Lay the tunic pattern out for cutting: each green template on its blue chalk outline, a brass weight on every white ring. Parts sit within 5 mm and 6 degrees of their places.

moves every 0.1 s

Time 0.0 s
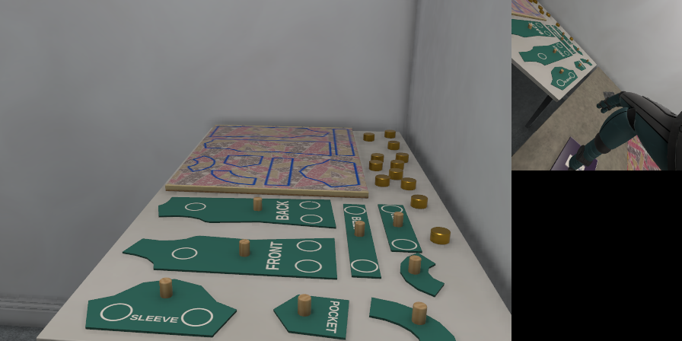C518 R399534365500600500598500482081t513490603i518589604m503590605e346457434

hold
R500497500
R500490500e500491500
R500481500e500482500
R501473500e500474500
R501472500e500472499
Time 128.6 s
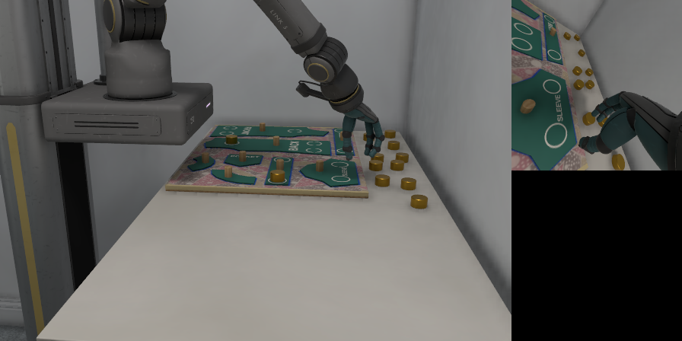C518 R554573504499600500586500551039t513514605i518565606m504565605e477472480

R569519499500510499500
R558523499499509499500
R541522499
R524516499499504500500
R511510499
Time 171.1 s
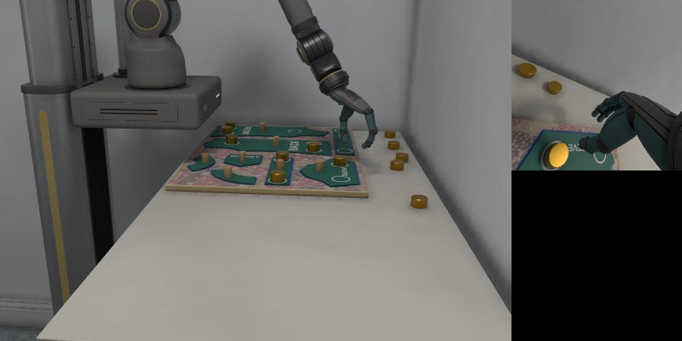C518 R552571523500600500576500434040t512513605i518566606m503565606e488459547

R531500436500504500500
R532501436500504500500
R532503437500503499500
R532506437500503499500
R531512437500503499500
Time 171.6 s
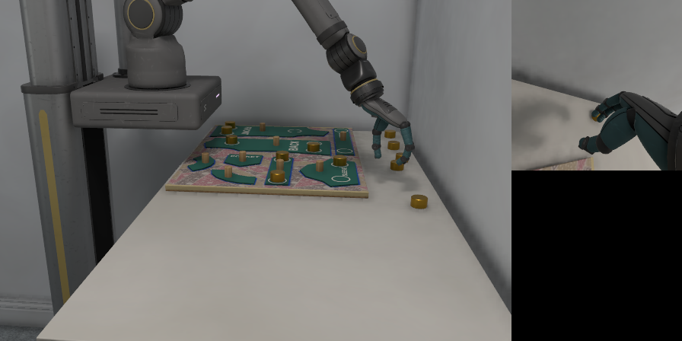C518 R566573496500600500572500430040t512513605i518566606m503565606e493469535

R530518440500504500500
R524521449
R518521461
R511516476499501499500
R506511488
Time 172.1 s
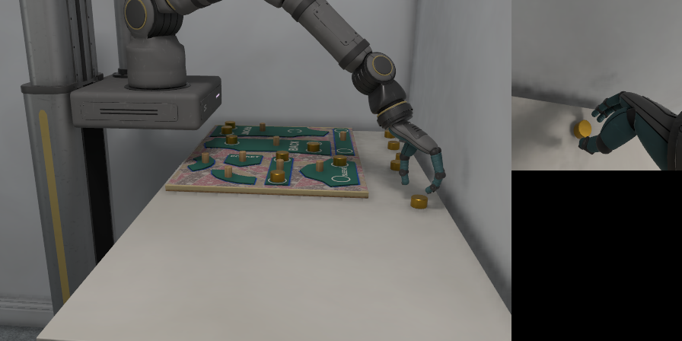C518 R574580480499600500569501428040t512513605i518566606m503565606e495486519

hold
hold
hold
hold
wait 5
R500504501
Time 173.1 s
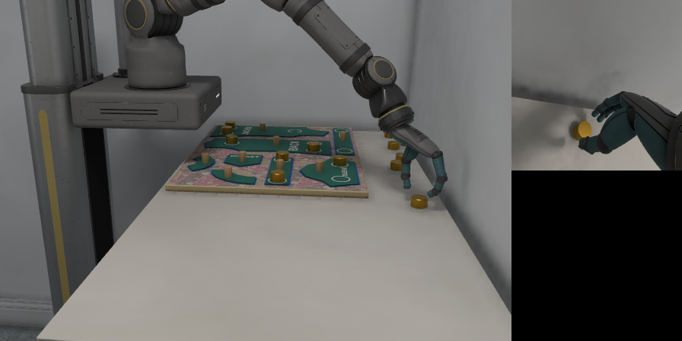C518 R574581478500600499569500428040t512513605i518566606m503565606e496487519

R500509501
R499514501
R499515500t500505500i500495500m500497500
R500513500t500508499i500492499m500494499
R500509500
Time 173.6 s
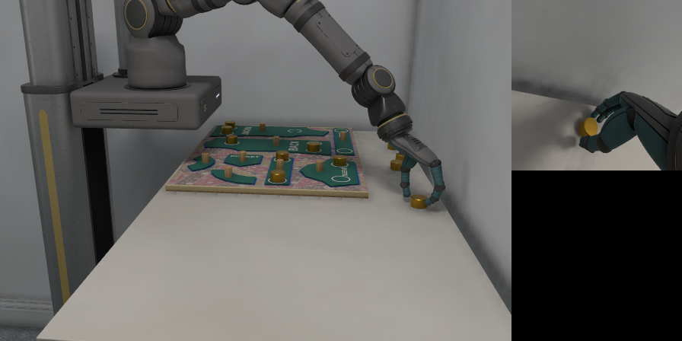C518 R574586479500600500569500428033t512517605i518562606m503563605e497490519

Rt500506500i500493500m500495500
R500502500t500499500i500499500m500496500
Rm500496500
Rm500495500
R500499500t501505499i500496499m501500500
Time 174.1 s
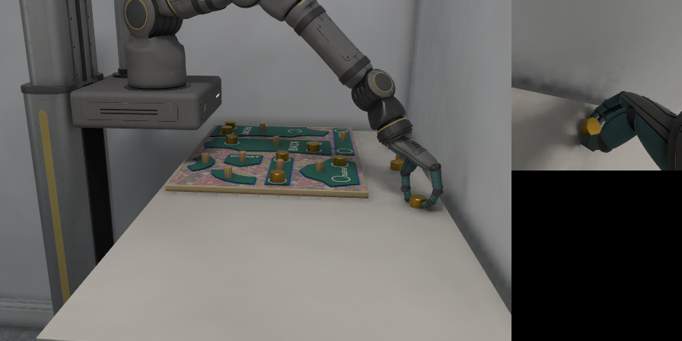C518 R574587479500600499569500428027t512518605i518558605m503556605e497491519

R500497500t501510499i500493499
R500492500i500494499
R500485500t500509498i500494499m500498499
R500480500i499493498
R500478500
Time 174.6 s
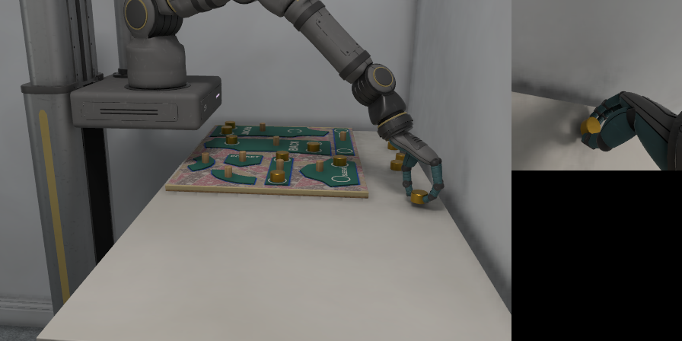C518 R574584479500600500569499428025t512520604i518557606m504558605e496489519

R500483499t501509498i499492498m500497499
R500490500501500500500t502510498
Rt502512497i500491498m500497499
R500498500
hold
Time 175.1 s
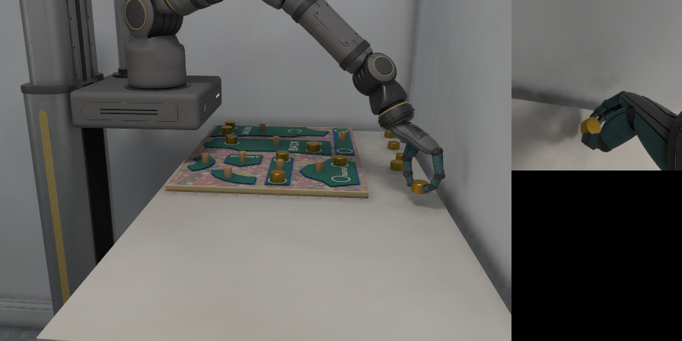C518 R574580479500600500569500428024t513520604i518557606m503557605e495486518

hold
R496491502
R491483507
R480480518
R468482529e495456533
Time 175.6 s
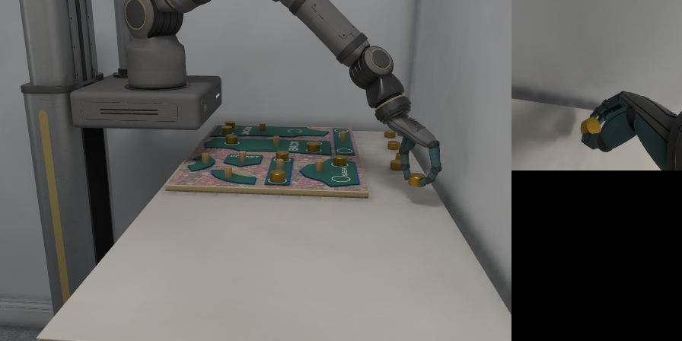C518 R573577480500600500569500428024t513521604i518557606m503557605e494481520

R458488538e498455548
R453492541e499459559
R451497541500501501500e494466549
R452502539
R454506537
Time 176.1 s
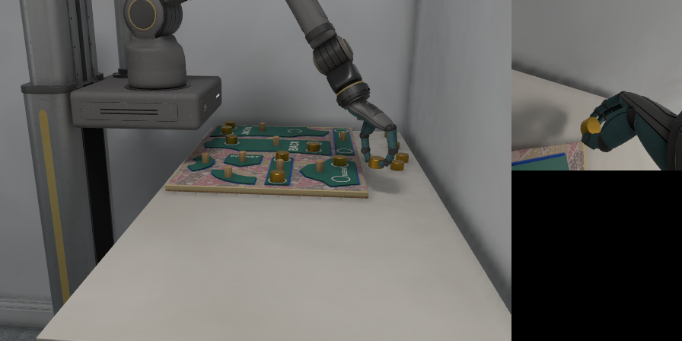C518 R555573496500600500569500428024t513521604i518557606m503557605e492466538

R459514533
R467521529
R478524520
R489523512
R495517505
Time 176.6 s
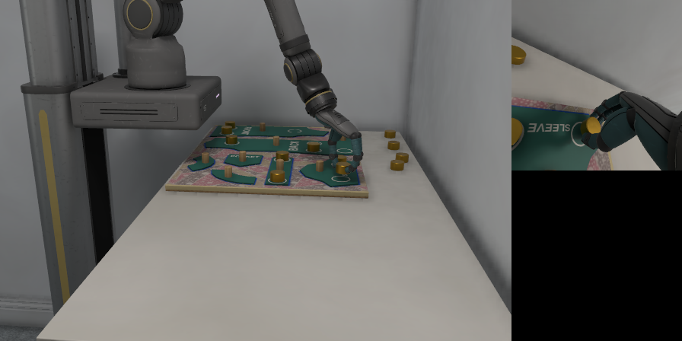C518 R543580506500600500569500427024t513521604i518557606m503557605e489464534

R499511502
hold
R500502499t501509498i499493498m500498499
Rt500503500i500498500m500499500
R500499500t500499500i500501500m500501500
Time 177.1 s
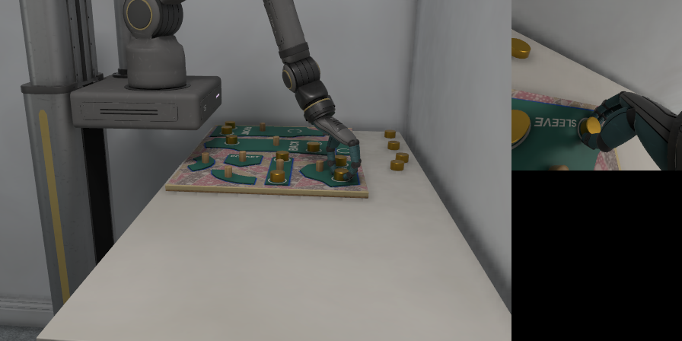C518 R543583507500600500569500428025t513520604i518557606m503557605e490466533

Rt500499500i500501500m500502500
R500499500t500499500i500502500m500502500
Rt500498500i500502500m500503500
Rt500494500i500507500m500506500
hold
Rt500497500
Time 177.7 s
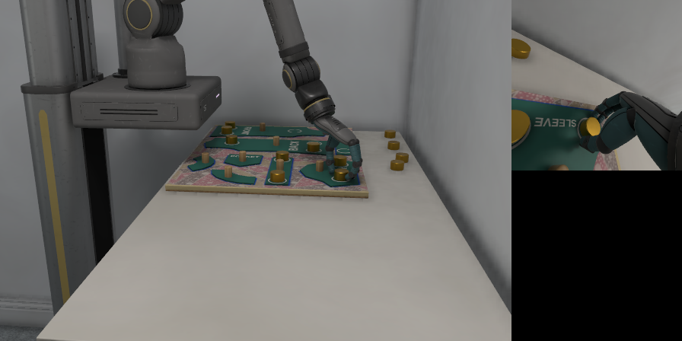C518 R543583507500600500569500428034t512515604i518563606m503562605e490466533

hold
R500495500i499500499
R500488500
R501480501
R503475502500499500500
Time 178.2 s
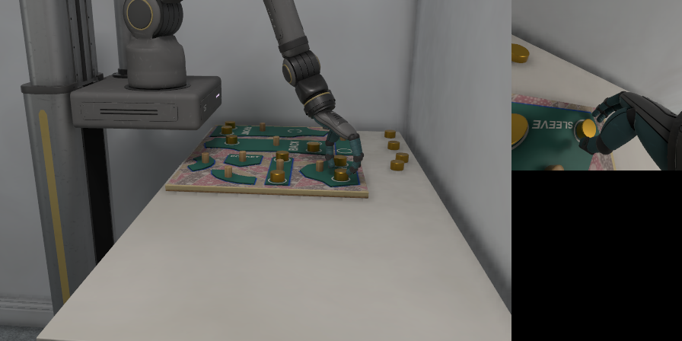C518 R543580507500600500569500428039t512514604i517565605m503565605e489464534

R510476507500497500500
R520482515500494500500
R532489525500491500500
R542493534500488500500
R549496539500486500500e516511522
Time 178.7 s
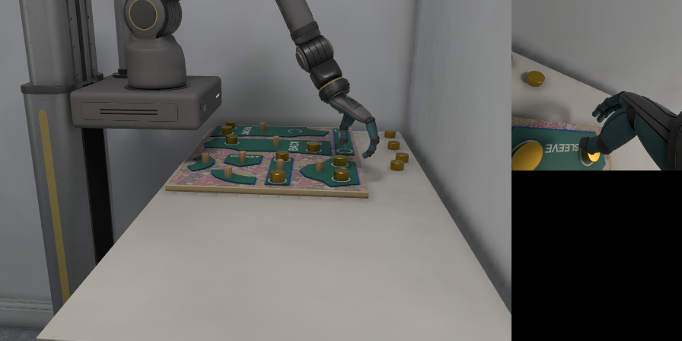C518 R553573515500600500576500435039t512514604i517565605m503565605e489461542

R552498542500485500500e518516521
R554504543501485500500
R553512542501485499500
R547518537501487499500
R538520530500489499500
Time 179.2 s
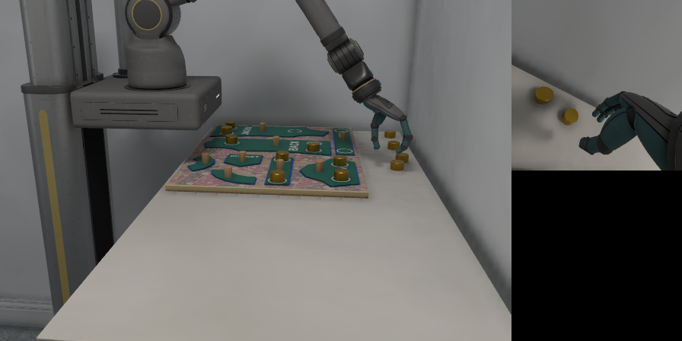C518 R573577531500600500587500451039t512514604i517565605m503565605e497470548

R526517520
R515512511500496500500
R507507505
hold
hold
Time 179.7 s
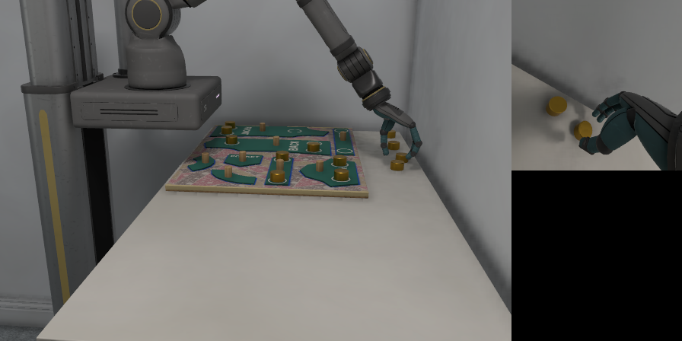C518 R578581535500600500589500455039t512514604i517565605m503565605e501476548

hold
hold
hold
hold
R500499498
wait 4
R500504499
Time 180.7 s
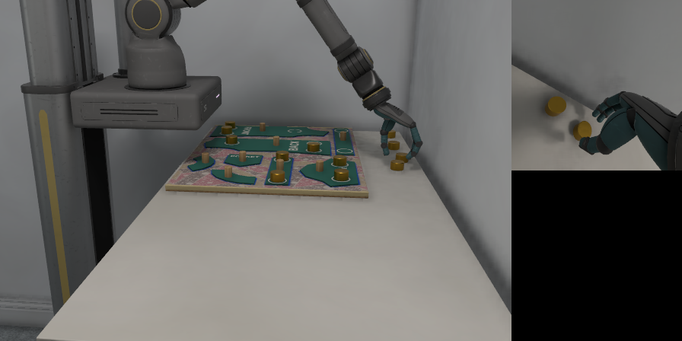C518 R578581535500600500589500455039t512514604i517565605m503565605e501476547

R499509499
R499514500
R500516500t500503500i500498500m500498500
R500513500t500505500i500496500m500495500
R500509500i500496500
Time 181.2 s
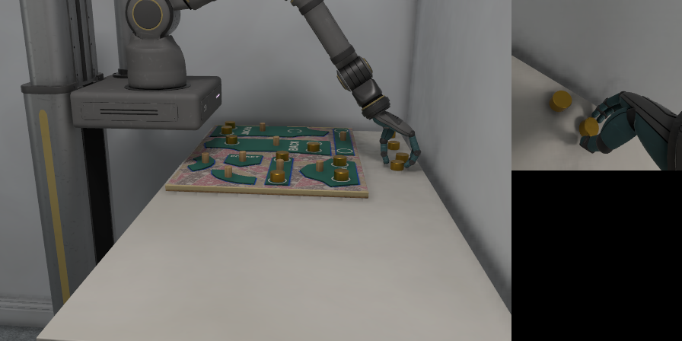C518 R578586535500600500589500455033t512517605i517563605m503562605e503480549

R500504499t500505500i500496500m500495500
R500502499t500504500i500496500m500496500
Rt500504500m500496500
Rt500499500i500497500m500495500
R500499500t500501500i500501500m501500500
R500498500t501506499i500498500m500499500
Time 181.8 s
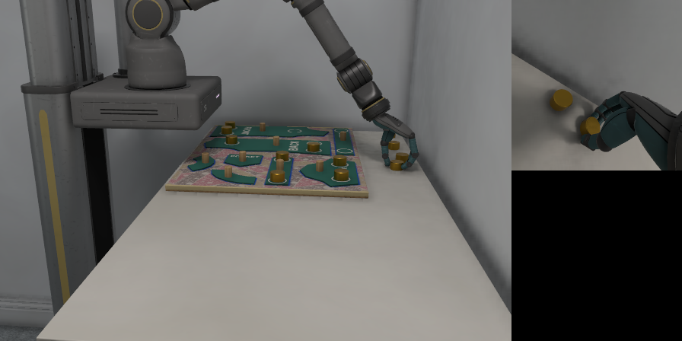C518 R578587535500600500589500455027t512519605i517559605m504557605e503481549

R500492500t501513497i500495499m500499499
R500485500t501514497i500493499m500497499
R500480499t501511497m500496498
R500478499t501511497i500491498m500494498
R499484499
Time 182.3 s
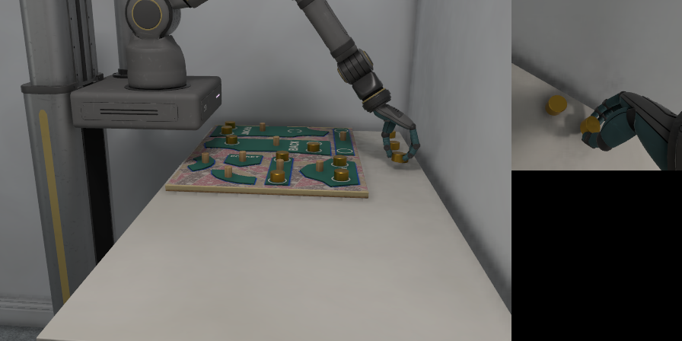C518 R578581535500600500589500455024t513522604i518559605m503557605e501477548

R499490500
hold
hold
hold
hold
R498492502
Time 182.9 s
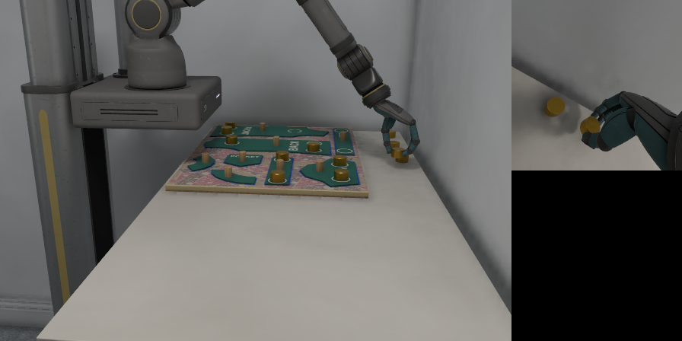C518 R578580535500600500589500455024t513521604i518558605m503557605e500475547

R494485506
R484481515
R473482525
R462487535
R455493542
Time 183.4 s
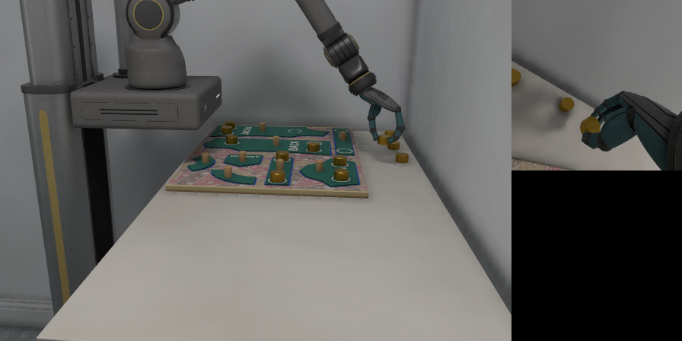C518 R570574543500600500589500455024t513521604i518558605m503557605e496468552

R451501544
R452508543500500500500
R461516536
R471521527
R483522515
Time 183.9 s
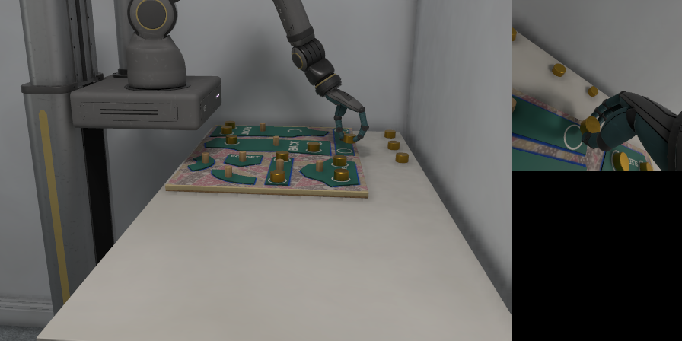C518 R554578558500600500589500455024t513521604i518558605m503556605e491463559

R491521508
R497515502
R499509500
R500504499
Rt500509498i499494499m500497499
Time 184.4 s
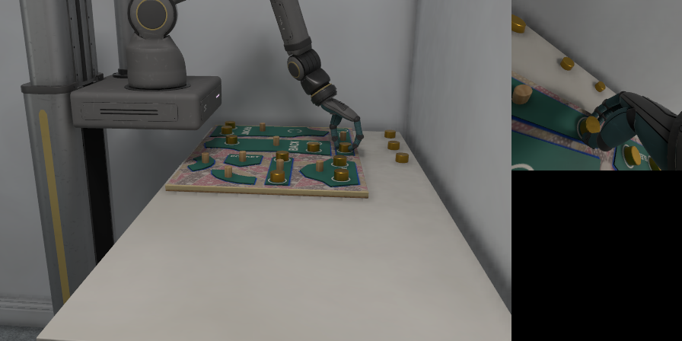C518 R553583559500600500589500455024t513521604i518558605m503556605e494466559

Rt500503500i500498500m500499500
R500499500t500499500i500501500m500501500
Rt500499500i500501500m500501500
Rt500499500i500502500m500502500
Rt500498500i500503500m500503500
Rt500494500i500506500m500507500
Rt500495500i500504500
